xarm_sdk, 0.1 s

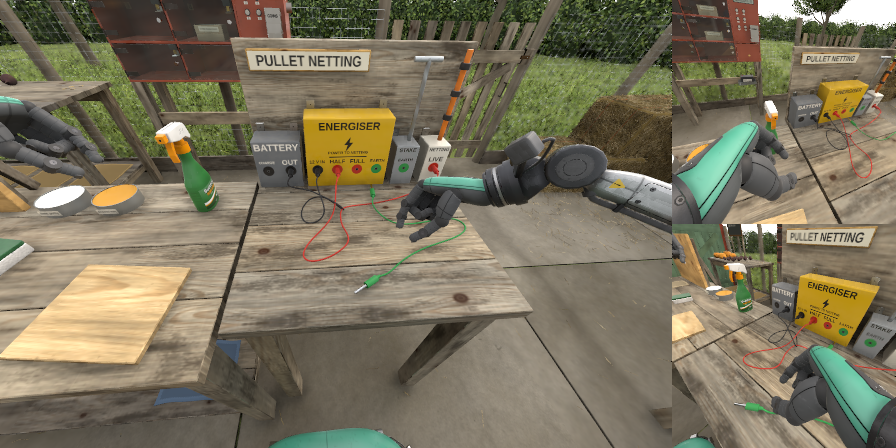R 456 -170 130, -21 51 -83, 93 37 0, 11, tips 15 28 124, 15 66 126, 7 43 74, -10 40 66, -21 39 60. L 510 335 248, -2 -64 -77, -100 4 -1, 11, tips 15 -28 125, 15 -66 125, 6 -43 74, -10 -40 66, -21 -39 60. Base. Head -5 32. Camera 182 -8 420, 71 -7 -70, -9 -100 2
right.set_servo_cartesian([456.2, -170.1, 129.5, -180.0, -33.7, 111.7])
right.set_gripper_position(99)
right.move_thumb(14.7, 28.3, 124.1)
right.move_index(15.2, 65.5, 125.5)
right.move_middle(6.7, 43.4, 74.5)
right.move_ring(-9.9, 40.0, 66.1)
right.move_little(-21.1, 39.0, 59.9)
left.set_servo_cartesian([510.2, 335.3, 248.0, -179.2, -40.0, -92.8])
left.set_gripper_position(101)
left.move_thumb(14.9, -28.1, 124.6)
left.move_index(15.4, -66.0, 125.5)
left.move_middle(5.8, -43.1, 73.9)
left.move_ring(-9.9, -40.4, 66.1)
left.move_little(-21.1, -38.9, 59.6)
base.move(0.0, 0.0, 0.0)
head.move(-5.0, 32.1)

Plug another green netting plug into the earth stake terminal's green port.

right.set_servo_cartesian([445.4, -142.5, 92.0, -180.4, -32.3, 116.0])
right.set_gripper_position(98)
right.move_thumb(14.8, 28.2, 124.0)
right.move_index(15.0, 65.5, 124.8)
right.move_middle(6.6, 43.3, 74.5)
right.move_ring(-10.0, 40.1, 65.7)
right.move_little(-21.5, 39.6, 59.8)
left.set_servo_cartesian([510.4, 335.1, 247.9, -179.2, -40.0, -92.8])
left.move_thumb(15.6, -27.3, 124.9)
left.move_index(15.1, -66.0, 125.6)
left.move_middle(5.7, -43.2, 74.1)
left.move_ring(-10.0, -40.5, 66.2)
left.move_little(-20.7, -38.8, 59.6)
base.move(0.0, 0.2, 0.0)
